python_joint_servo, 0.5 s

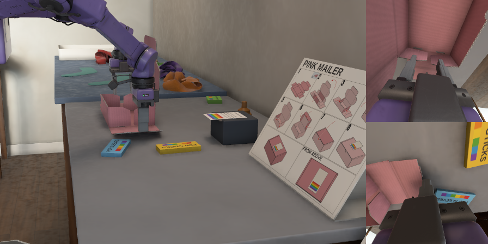R joints 108 48 42 95 -61 -65 58, 509 -301 40, 0 0 -100, -3 -100 0, 0. L joints 89 30 76 91 -66 -89 -4, 517 97 82, 1 0 -100, -100 3 -1, 54. Torso joints 754. Base. Camera 226 -1653 401, 28 93 -24, 96 -29 1
right.servo_j([1.882, 0.844, 0.737, 1.656, -1.068, -1.140, 1.005])
right.gripper.move(0.000)
left.servo_j([1.546, 0.523, 1.323, 1.583, -1.149, -1.553, -0.075])
left.gripper.move(0.054)
torso.move(0.754)
base.move(0.000, 0.000, 0.000)

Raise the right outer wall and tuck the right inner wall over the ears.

right.servo_j([1.817, 0.831, 0.742, 1.607, -1.094, -1.092, 0.969])
left.servo_j([1.523, 0.511, 1.319, 1.551, -1.154, -1.543, -0.097])
left.gripper.move(0.055)
